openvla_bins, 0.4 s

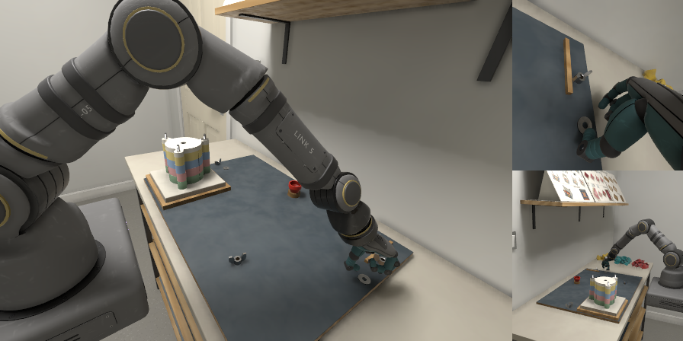R 225 205 462, -5 89 45, 99 9 -6, 21, tips 13 16 91, 14 63 92, 6 36 62. Base. Camera 409, 5 -89 -45

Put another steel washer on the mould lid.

127 130 129 128 128 128 66 128 128 128 128 128 128 128 128 128 128 128 128
